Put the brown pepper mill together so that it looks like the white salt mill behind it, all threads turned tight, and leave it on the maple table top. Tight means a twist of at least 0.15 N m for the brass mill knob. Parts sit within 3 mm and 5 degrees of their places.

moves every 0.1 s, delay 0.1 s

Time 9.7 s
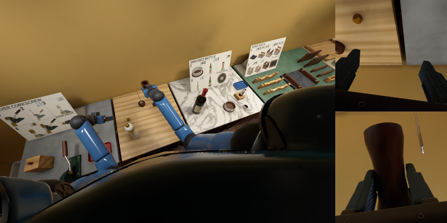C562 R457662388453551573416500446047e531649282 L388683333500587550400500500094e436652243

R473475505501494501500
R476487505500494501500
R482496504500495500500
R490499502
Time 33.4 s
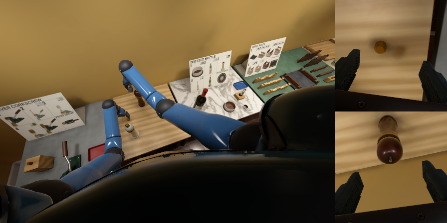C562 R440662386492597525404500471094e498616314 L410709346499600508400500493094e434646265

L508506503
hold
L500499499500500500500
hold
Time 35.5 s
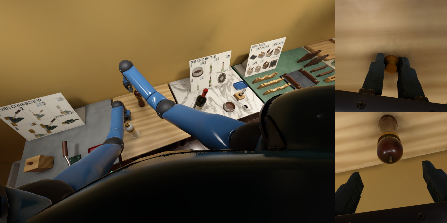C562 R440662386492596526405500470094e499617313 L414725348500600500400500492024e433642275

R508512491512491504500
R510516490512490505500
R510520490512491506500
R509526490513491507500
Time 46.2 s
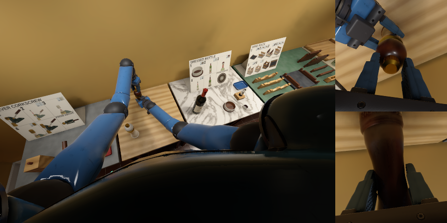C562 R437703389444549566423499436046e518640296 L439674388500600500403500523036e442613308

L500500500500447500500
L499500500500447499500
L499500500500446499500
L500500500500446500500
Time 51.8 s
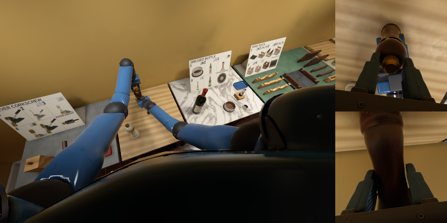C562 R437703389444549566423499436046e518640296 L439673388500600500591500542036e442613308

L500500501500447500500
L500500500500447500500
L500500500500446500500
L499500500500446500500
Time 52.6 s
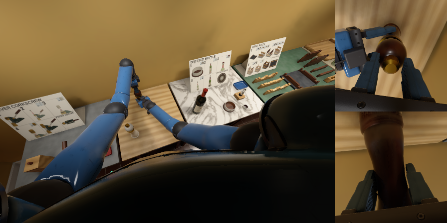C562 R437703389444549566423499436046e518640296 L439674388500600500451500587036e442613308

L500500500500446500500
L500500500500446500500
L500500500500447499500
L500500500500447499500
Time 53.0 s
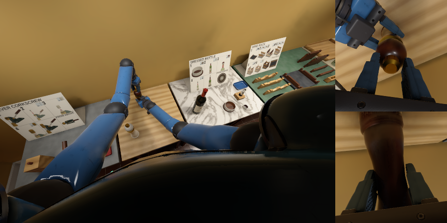C562 R437703389444549566423499436046e518640296 L439674388500600500403500523036e442613308

L500500500500446500500
L500499500500446500500
L500500500500446500500
L499500500500447500500
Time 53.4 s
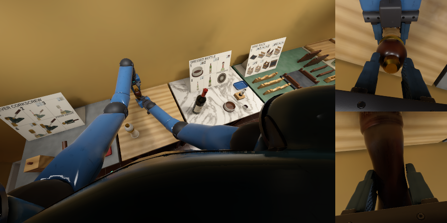C562 R437703389444549566423499436046e518640296 L439673388500600500417500444036e442613308

L500500500500447500500
L500500500500446500500
L500500500500446500500
L500500500500446500500
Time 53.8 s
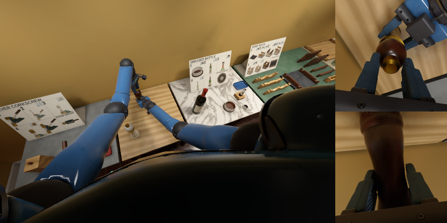C562 R437703389444549566423499436046e518640296 L439674388500600500496500400036e442612308

L500500500500447500500
L500500500501447500500
L500500500501447500464
L500500500500446500500
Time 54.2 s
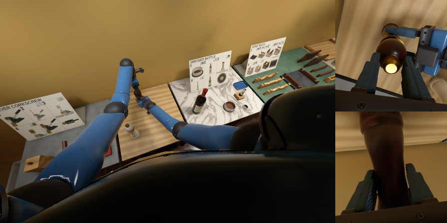C562 R437703389444549566423499436046e518640296 L439674388500600500563500422036e442613308

L500499500500450500500
L500499500500469500500
hold
hold
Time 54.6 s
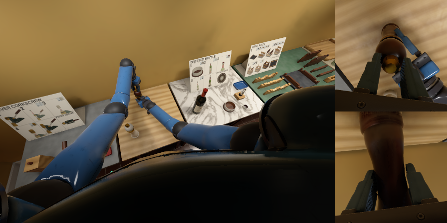C562 R437703389444549566423499436046e518640296 L439673388500600500598500479025e442613308

hold
L500500500
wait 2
L500500500500523500500
L500500500500546500500
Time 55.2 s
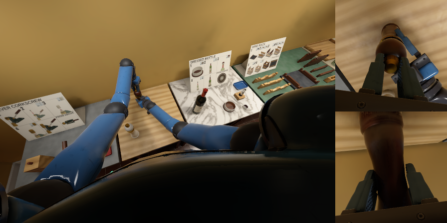C562 R437703389444549566423499436046e518640296 L439674388500600500594500466024e442613308

L500500500500553500500
L500500500500553500500
L500500500500553500500
L500500500500554500500
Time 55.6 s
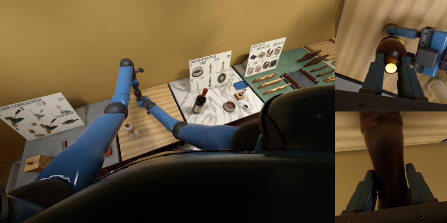C562 R437703389444549566423499436046e518640296 L439674388500600500548500413024e442613308

L500500500500554500500
L500500500500554500500
L500500500500554500500
L500500500500554500500
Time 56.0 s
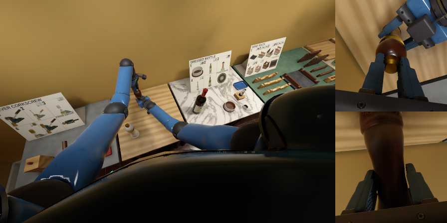C562 R437703389444549566423499436046e518640296 L439674388500600500468500405024e442613308

L500500500500553500500
L500500500500553500500
L500500500500554500500
L500500500500554500500
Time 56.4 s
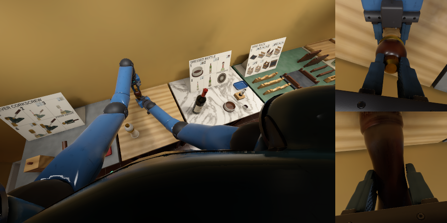C562 R437703389444549566423499436046e518640296 L439674388500600500409500459024e442613308

L500500500500554500500
L500500500500554500500
L500500500500553500500
L500500500500553500500
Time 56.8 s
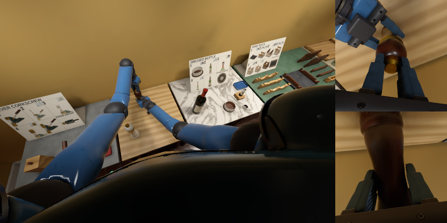C562 R437703389444549566423499436046e518640296 L439674388500600500413500549024e442613308

L500499500500554500500
L500499500500554500500
L500499500500554500500
L500499500500554500500
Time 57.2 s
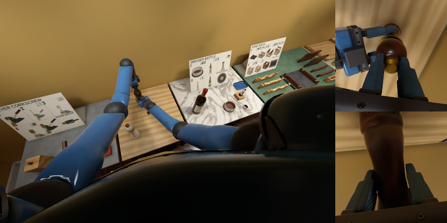C562 R437703389444550566423499436046e518640295 L439674388500600500467500594024e442612308

L500499500500553500500
L500499500500553500500
L500499500500554500500
L500499500500554500512
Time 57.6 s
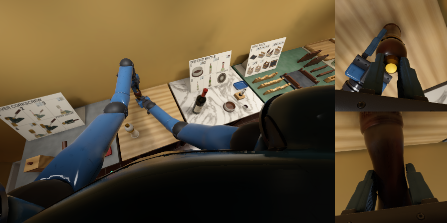C562 R437703389444549566423499436046e518640296 L439674388500600500547500588024e442612308

L500499500500554500500
L500499500500550500500
L500500500500530500500
L500500500500510500500
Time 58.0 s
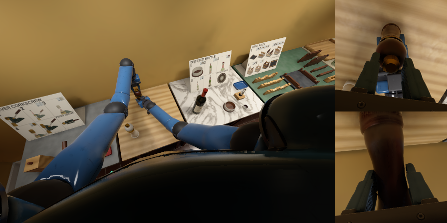C562 R437703389444549566423499436046e518640296 L439673388500600500595500532036e442612308

hold
hold
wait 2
L499500500500477500500
L499500500500454500500
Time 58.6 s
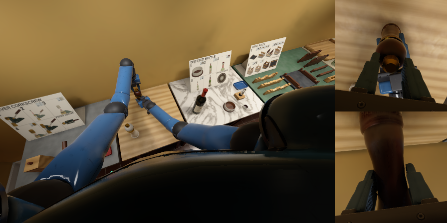C562 R437703389444549566423499436046e518640296 L439673388500600500596500528036e442612308

L500500500500447500500
L500500500500447500500
L500500500500447500500
L500500500500446500500
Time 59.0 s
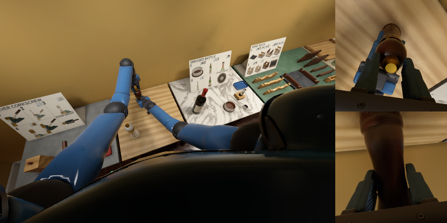C562 R437703389444549566423499436046e518640296 L439673388500600500550500586036e442612308

L500500500500446500500
L500500500500446500500
L500500500500447500500
L500500500500447500500
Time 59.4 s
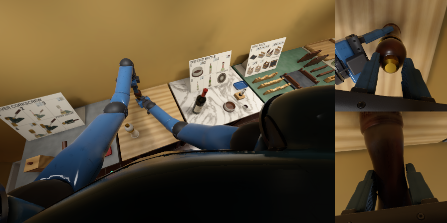C562 R437703389444549566423499436046e518640296 L439674388500600500470500595036e442612308

L500500500500446500500
L500500500500446500500
L500500500500447500500
L500500500500447500500
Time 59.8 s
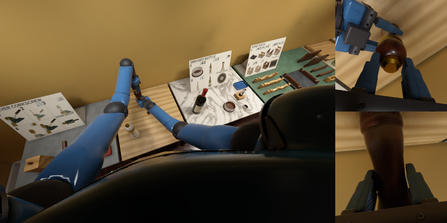C562 R437703389444549566423499436046e518640296 L439674388500600500406500533036e442612308

L500500500500446500500
L500499500500446500500
L500499500500447500500
L500500500500447500500
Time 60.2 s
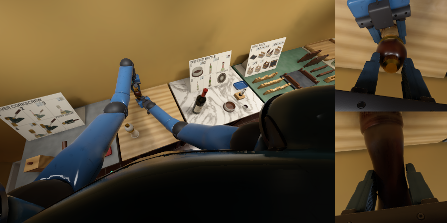C562 R437703389444549566423499436046e518640296 L439674388500600500407500462036e442612308

L500500500500446500500
L500500500501446500500
L500500500501446500500
L500500499500446499500
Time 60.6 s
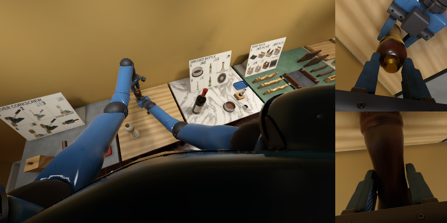C562 R437703389444550566423499436046e518640296 L439673388500600500465500406036e442613308

L499499500500447499500
L499500500500447500500
L500500500500446500500
L501500500500446500464
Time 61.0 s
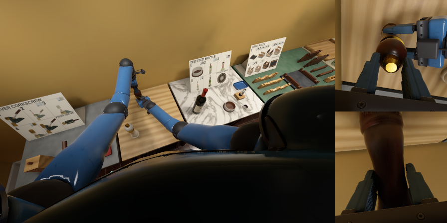C562 R437703389444550566423499436046e518640296 L439673388500600500545500411036e441613308

L500500500500447500500
L500500501500451500500
L500500500500469500500
L500499500500489500500
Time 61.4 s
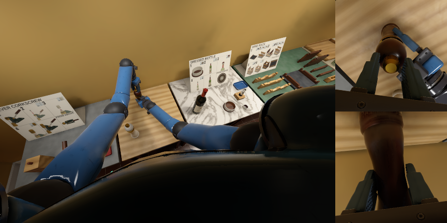C562 R437703389444549566423499436046e518640296 L439674388500600500596500471036e442613308

hold
hold
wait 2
L500500500500523500500
L500500500500546500500
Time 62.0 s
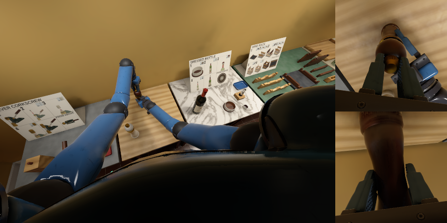C562 R437703389444549566424499436046e518640296 L439673388500600500597500475024e442613308

L500500500500553500500
L500500500500554500500
L499500500500554500500
L499500500500553500500
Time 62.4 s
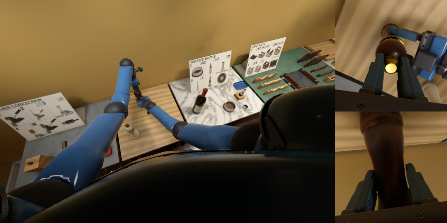C562 R437703389444550566423499436046e518640296 L439674388500600500557500418024e442612308

L499500500500554500500
L500500500500554500500
L500500500500554500500
L500500500500554500500
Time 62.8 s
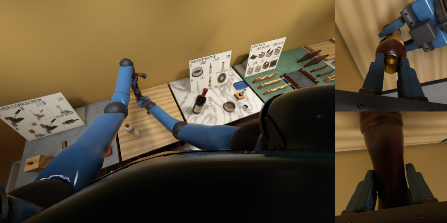C562 R437703389444550566423499436046e517640296 L439674388500600500478500402024e441612308

L500500500500553500500
L500500500500553500500
L500500500500554500500
L500500501500554500500
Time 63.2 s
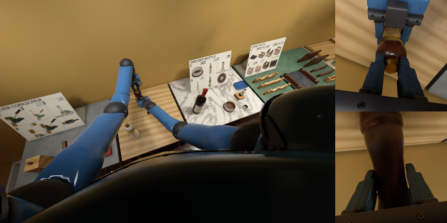C562 R437703389444549566423499436046e518640296 L439674388500600500413500450024e442613308

L500500501500554500500
L500500500500554500500
L500500500500553500500
L500500500500554500500
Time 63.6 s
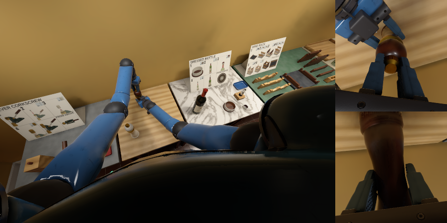C562 R437703389444550566423499436046e518640296 L439674388500600500405500530024e442612308

L500500500500554500500
L500500500500553500500
L500500501500553500500
L500499500500554500500
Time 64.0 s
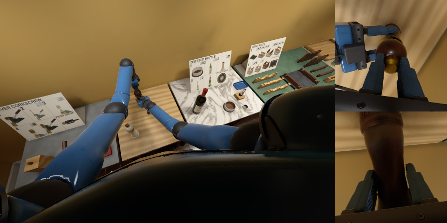C562 R437703389444549566423499436046e518640296 L439674388500600500458500591024e442613308

L500499500500554500500
L500499500500554500500
L500499500500554500500
L500499500500553500512
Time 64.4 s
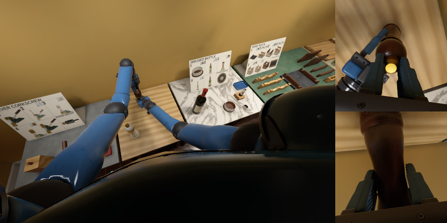C562 R437703389444549566423499436046e518640295 L439674388500600500538500592024e442613308

L500499500500553500500
L500499500500550500500
L500499500500531500500
L500500500500510500500
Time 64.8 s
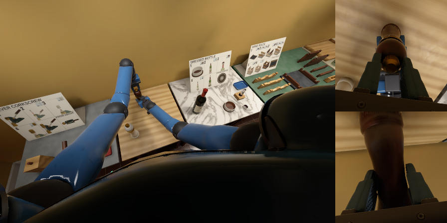C562 R437703389444549566423499436046e518640296 L439673388500600500595500532036e442613308

hold
L500500500500500500500
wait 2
L500500500500477500500
L500500500500454500500
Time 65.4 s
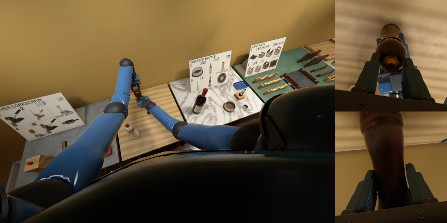C562 R437703389444549566424499436046e518640296 L439673388500600500596500528036e442613308

L500500500500447500500
L500500500500447500500
L500500500500446500500
L500500500500446500500
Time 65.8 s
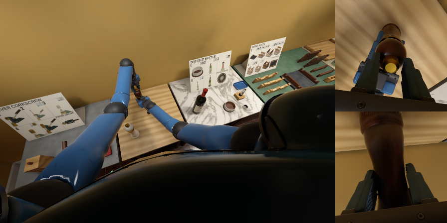C562 R437703389444549566424499436046e518640296 L439673388500600500551500586036e442613308

L500500500500446500500
L500500500500446500500
L500500500500447500500
L500500500500447500500
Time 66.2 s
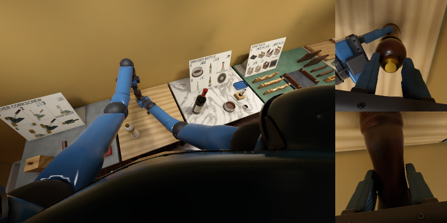C562 R437703389444549566424499436046e518640296 L439674388500600500470500595036e442613308

L500500500500446499500
L500500499500446499500
L499500499500447500500
L500499500500447500500
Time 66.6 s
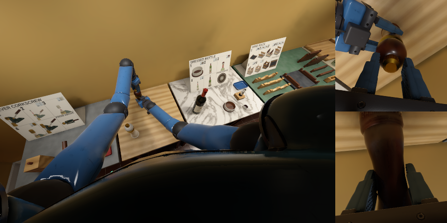C562 R437703389444550566424499436046e518640296 L439674388500600500409500542036e442613308

L500499501500446500500
L500500501500446500500
L500500500500446500500
L500500499500446500500
